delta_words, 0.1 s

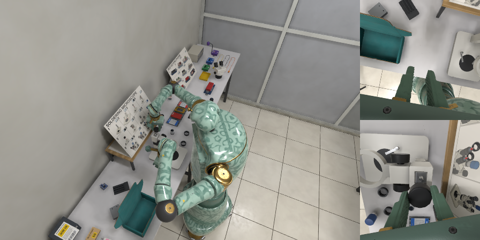R -155 1195 978, -1 100 0, -99 -1 15, 36. L -111 1089 641, -27 96 11, 40 1 92, 22. Base. Camera 1443, 1 75 67, 100 -1 0

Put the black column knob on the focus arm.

R left 1 down 1 near 1 close 10 L right 0 B500500500
